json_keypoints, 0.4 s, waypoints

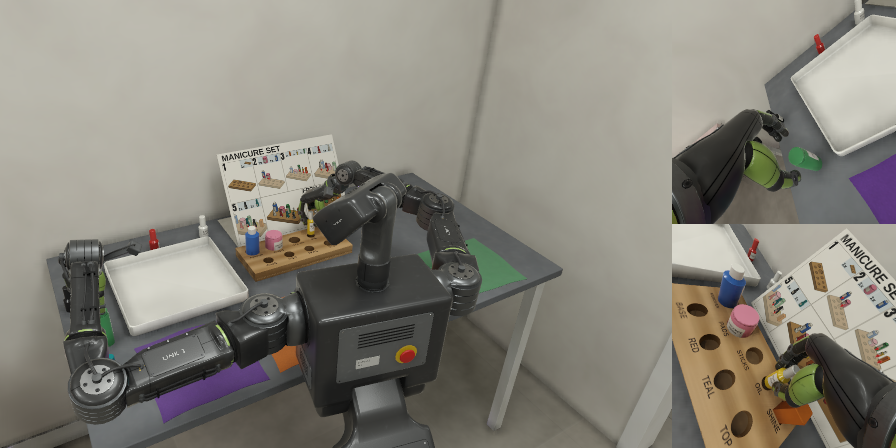R 643 -54 83, 1 4 -100, 67 74 4, 17, tips 15 31 124, 24 62 125, 6 63 125, -10 43 56, -22 42 51. L 332 560 136, 0 0 -100, -96 -27 0, 56, tips 15 -11 125, 23 -82 126, 6 -82 126, -10 -41 66, -21 -39 60. Base. Camera -775 376 967, 81 -29 -51, -31 -95 5
{"right": {"points": [641.2, -58.0, 203.2, 630.4, -67.2, 82.7, 654.9, -40.0, 84.0], "thumb": [15.0, 30.6, 124.2], "index": [23.6, 61.7, 125.2], "middle": [5.9, 62.7, 125.0], "ring": [-10.2, 43.3, 55.8], "little": [-22.0, 42.2, 50.7]}, "left": {"points": [331.1, 560.1, 256.1, 295.0, 549.4, 136.0, 368.2, 569.7, 136.2], "thumb": [15.1, -11.2, 124.6], "index": [23.3, -82.4, 125.5], "middle": [6.0, -82.1, 125.9], "ring": [-9.5, -40.6, 66.4], "little": [-21.0, -38.8, 59.6]}, "base": [0.0, 0.0, 0.000]}

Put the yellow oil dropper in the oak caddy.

{"right": {"points": [639.7, -61.1, 198.9, 634.1, -62.7, 78.5, 648.8, -46.4, 79.7], "thumb": [16.1, 44.5, 120.3], "index": [22.5, 55.6, 123.3], "middle": [6.4, 56.2, 122.4], "ring": [-10.3, 43.5, 55.7], "little": [-21.5, 41.8, 51.1]}, "left": {"points": [331.2, 560.1, 256.0, 295.2, 549.4, 135.9, 368.3, 569.7, 136.2], "thumb": [15.4, -11.0, 124.7], "index": [23.3, -82.8, 125.5], "middle": [5.9, -81.9, 125.9], "ring": [-9.6, -40.6, 66.6], "little": [-20.8, -38.8, 59.6]}}
